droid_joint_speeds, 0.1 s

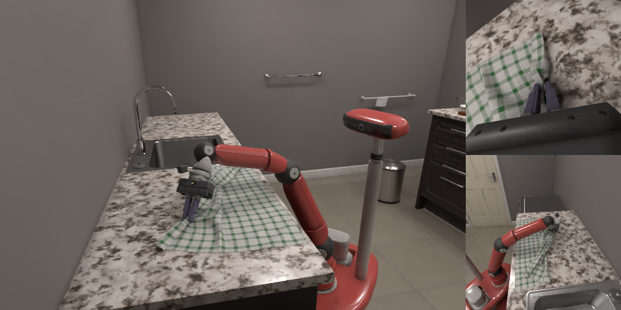R joints 68 18 39 60 19 76 -46, 548 -274 927, 65 17 -74, 23 -97 -3, 11. Torso joints 183. Camera 1134 317 1415, -77 -54 -33, -57 82 -3

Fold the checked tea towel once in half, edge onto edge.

[0.00, 0.02, 0.00, -0.03, 0.01, 0.02, 0.01, 0.95, 0.000]
